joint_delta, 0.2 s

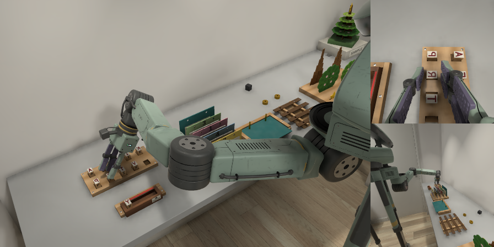R joints -58 103 100 93 111 89 -106, 809 250 56, 20 54 -82, 94 -34 0, 33. Torso joints 618. Base. Camera 115 677 814, 51 -61 -61, -79 -61 -6

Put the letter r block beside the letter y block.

R499496504502505496497495 B500500500
